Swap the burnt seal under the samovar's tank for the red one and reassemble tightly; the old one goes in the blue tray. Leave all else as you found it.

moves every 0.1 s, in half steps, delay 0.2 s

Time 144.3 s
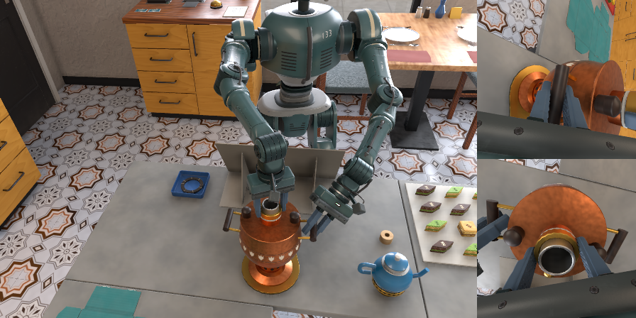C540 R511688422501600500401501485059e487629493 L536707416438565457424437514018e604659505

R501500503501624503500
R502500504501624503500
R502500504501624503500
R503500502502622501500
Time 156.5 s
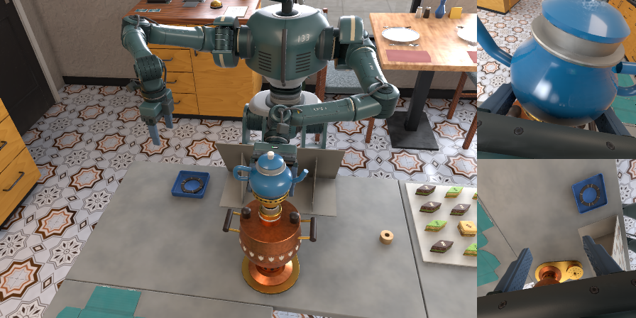C540 R435662478500600500531500595074e411611549 L512669420484542411402500518094e593645485

hold
R501498503
R503498502
hold
hold
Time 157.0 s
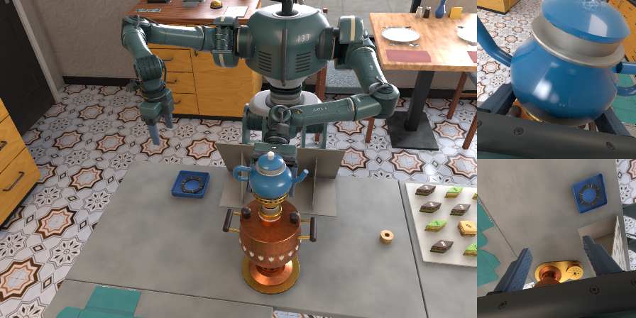C540 R435662479500600500531500595074e411611549 L512669420484543411402500518094e593645485

hold
L499508502
L498518503
L499522504
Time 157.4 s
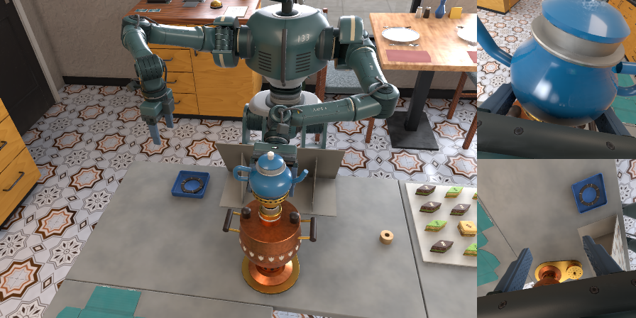C540 R435662479500600500531500595074e411611549 L511669420484542411402500518094e593645485

L501516503
L502510501500500500500
L500502500
hold
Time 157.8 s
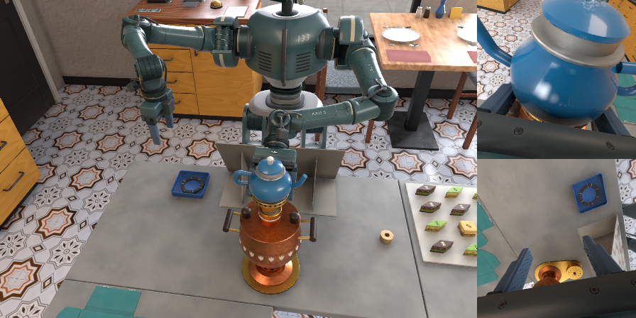C540 R435662479500600500531500595074e411611549 L511674420484542411402500518094e593647486

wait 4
L501496503
hold
hold
hold
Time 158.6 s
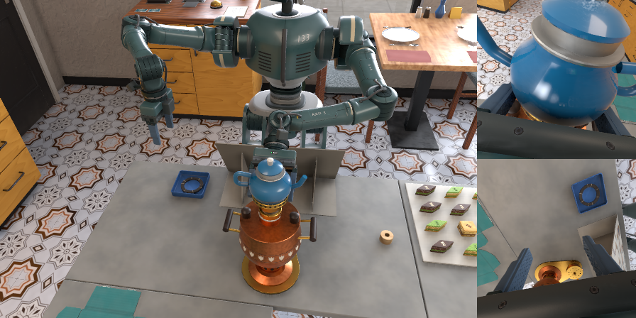C540 R435662479500600500531500595074e411611549 L511674420484543411402500518094e593648486

L499504502
L499512502
L501516503
L502514501500500500514
L500508500
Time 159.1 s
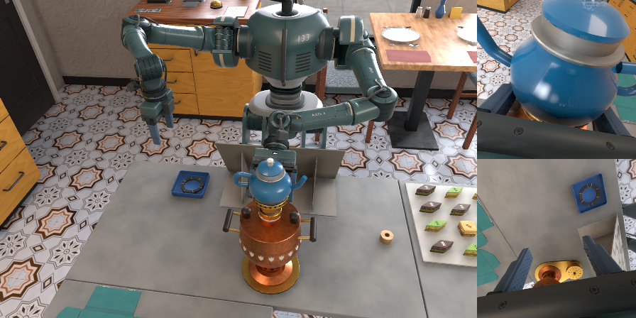C540 R435662479500600500531500595074e411611549 L511675420484543411402500517094e593648486

hold
hold
L501500506
L504490522
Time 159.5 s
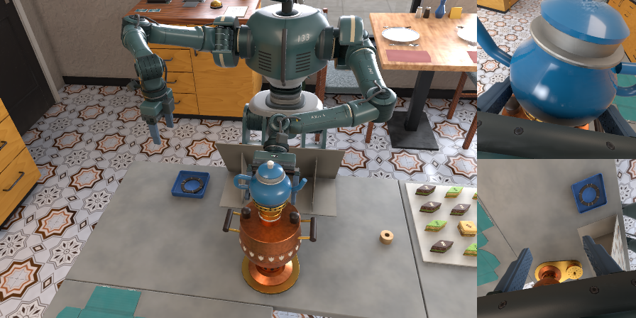C540 R435662479500600500531500595074e411611549 L511677420484542411402500518108e593649486

L508478542
L511466558
L512458571
L513454577
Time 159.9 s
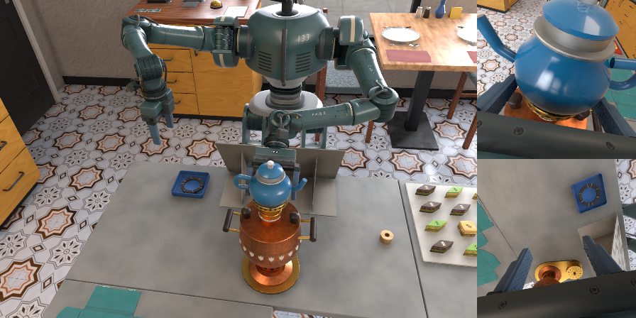C540 R435662479500600500531500595074e411611549 L512675425484543411402500518108e595649486

L514456575
L511464561
L508474544
L505488525
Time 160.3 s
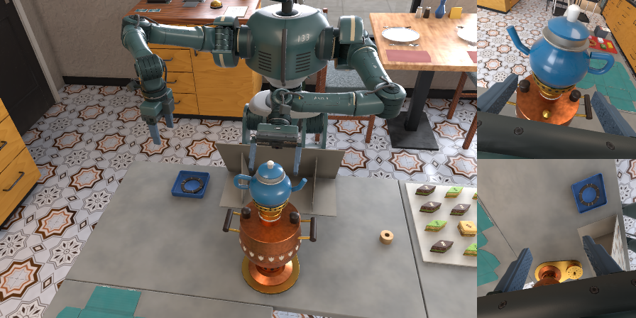C540 R435662479500600500531500595074e411611549 L515666440484542411402500518108e598645486

L502496508
hold
hold
hold
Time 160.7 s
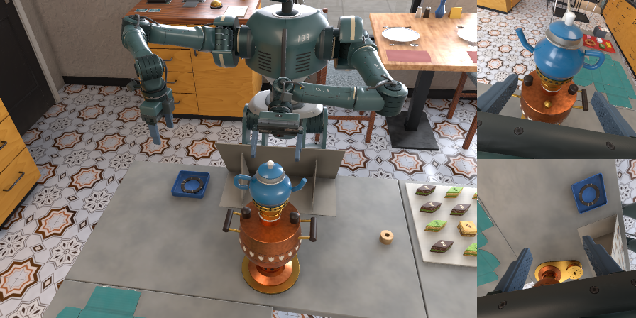C540 R435662479500600500531500595074e411611549 L516663446484543411402500517108e599644486

hold
hold
hold
hold
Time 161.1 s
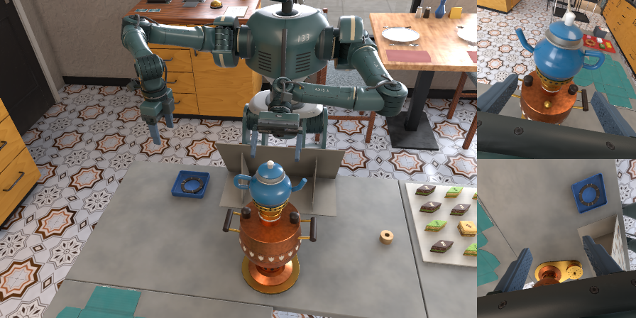C540 R435662479500600500531500595074e411611549 L516663446484543411402500517108e599644486

hold
hold
hold
hold
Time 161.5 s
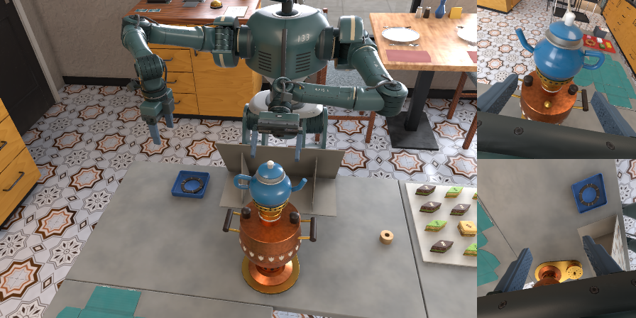C540 R435662479500600500531500595074e411611549 L516663446484543411402500517108e599644486

done
